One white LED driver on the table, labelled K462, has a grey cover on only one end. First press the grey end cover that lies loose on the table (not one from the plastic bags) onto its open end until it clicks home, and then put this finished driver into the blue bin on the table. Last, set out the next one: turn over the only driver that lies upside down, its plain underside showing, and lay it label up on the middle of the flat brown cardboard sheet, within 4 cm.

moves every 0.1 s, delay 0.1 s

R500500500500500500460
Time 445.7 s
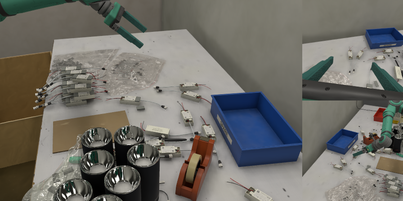C534 R494617547576565500491511401128e466541458

R500501499500499500460
R500502498500498500460
R501506493499494499474
R502511488499490498500
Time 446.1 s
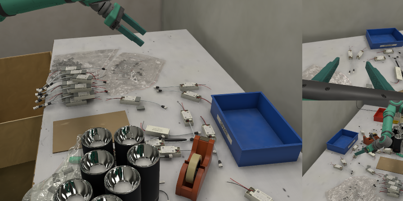C534 R494618545576564503495511401062e466542455

R503515483498486497500
R503518481498483497500
R503519479498482497500
R502520479498482497500
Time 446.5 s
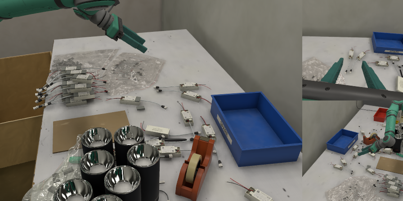C534 R495626537577561520519508402062e464542438

R502519481498482498500
R501518481498481499500
R501517482498481499500
R500517483498482499500
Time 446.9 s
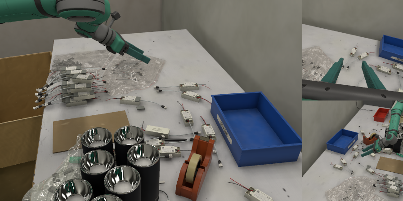C534 R496634529570560538546503411062e460543419

R500517484498482499500
R500516483498481500500
R500515484497481500500
R499515485497482501500
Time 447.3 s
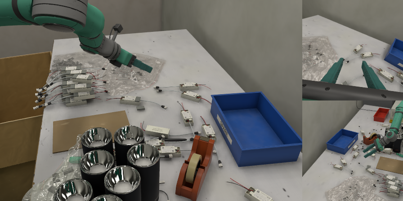C534 R495641522558561554568500427062e453542404

R499514486497482501500
R498513486497482501500
R498513487496482502500
R498512488496482502500
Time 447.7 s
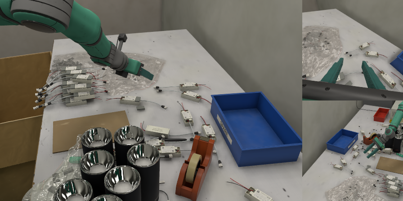C534 R495646516543564563584498445062e449539398

R498511488496482502500
R498511488495482502500
R497510490494482502500
R497510490494482502500
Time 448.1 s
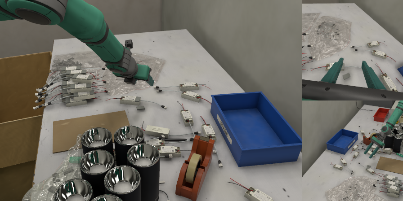C534 R494652511521570568596497473062e448534400

R497509491494482501500
R497509491494483501500
R497512493494483502500
R497517494493483502500
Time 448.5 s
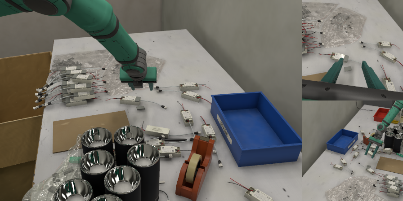C534 R492656507502576565600498500062e451532406

R497521497494485501500e512510519
R497525500494487500500e512518515
R497522502496491500500e510518511
R498514503497495500500e506512507
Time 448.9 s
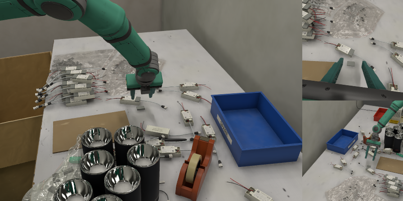C534 R491666506489581557598500519062e456539413

R500506501
R500502501499499500500
R500500501
hold
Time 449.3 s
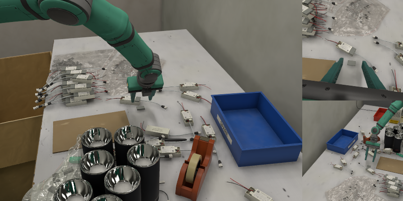C534 R491668506487582556598500522062e457540414

R500500499500500500486
R500502500
R499506502
R498513505e502516497
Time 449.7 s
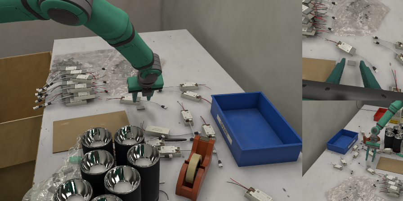C534 R491668507487582556598500522048e457540414

R498520507
R498522508
R498520507
R499515504
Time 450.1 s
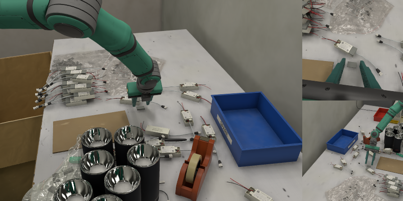C534 R490678510487582556598501522048e459550415

R499509503
R499504502
hold
R500500500
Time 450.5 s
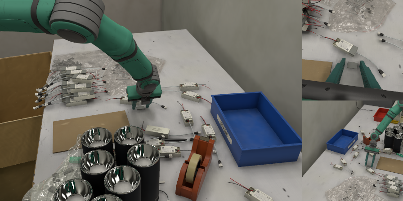C534 R490680511487582556598500522048e460552416

R500500500500500500481
hold
R500500500
R500500500500500500493
R500499500
R500496500501503500504
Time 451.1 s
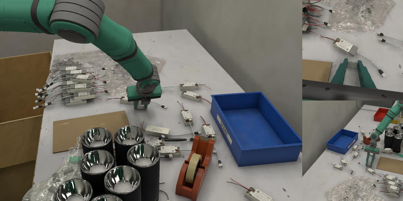C534 R490680511487582556598500522033e460552416

R500491501501507500500
R500485502501512500500
R499482503502515500500
R498483504502518500500
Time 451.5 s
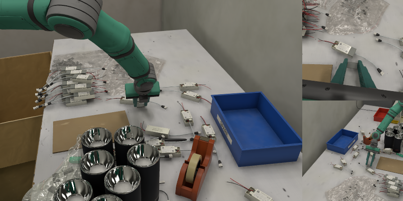C534 R490677511493581558599500512033e459547415

R496487506502519500500
R494490507502518500500
R494492507502518500500
R493493508502519499500
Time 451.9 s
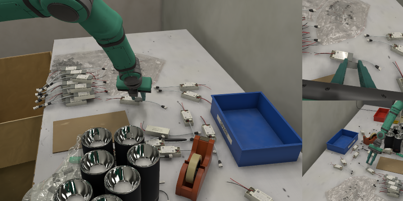C534 R488670514512579560598500481033e457536416

R493494507501519499500
R494495505501519500500e503491515
R494497506500519500500e503500510
R494499505500519500500e504508505
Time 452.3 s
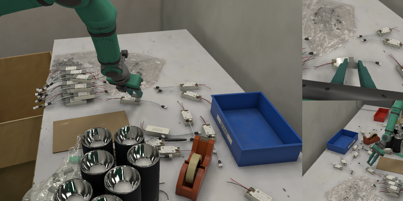C534 R485668516527578556590500457033e458532422

R494500505500519500500e505515502
R494501504500519500500e505523498
R493500504499519500500e505529495
R493500504499519500500e505536494
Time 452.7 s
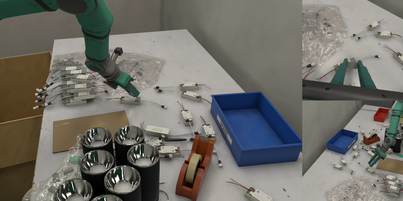C534 R482668519543579544571500430033e460542422

R494500504500519500500e506533502
R494500504500519500500e507526512
R493500504500519500500e508521521
R492500504500519500500
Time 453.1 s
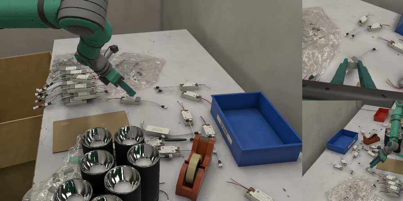C534 R479668520553579530549501413033e463554426

R492500504499519500500
R492501503499519500500
R493502503499519501500
R492505503500519501500
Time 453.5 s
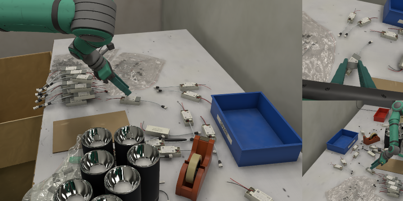C534 R476668522559580513522500402033e466562437

R492506503500518501500
R492506503500518502500
R492506502500517502500
R494506502499513501500
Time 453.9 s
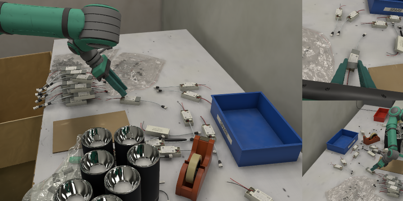C534 R473670523559581499498501400033e467569445

R496506501499508501500
R498506501500504501500
R501504500
R500502500
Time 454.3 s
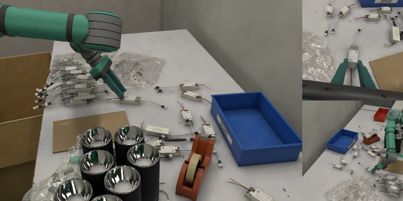C534 R471673523556582490483500401033e467574450

hold
R499500501
hold
hold
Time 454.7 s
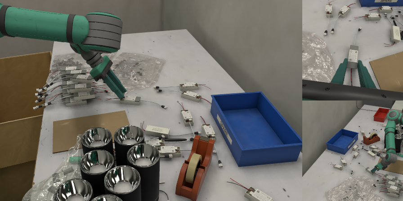C534 R471673523556582490484500401033e467575450

R500500500
R501502499
R501503499500501500500
R501504500
R500504500
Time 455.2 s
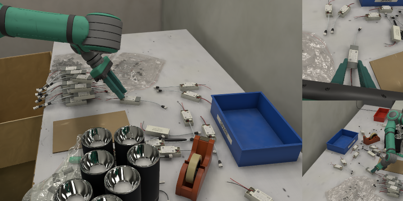C534 R471674523556582490483500402033e467576450

R500503500
R501502500
R502502500
R502502500
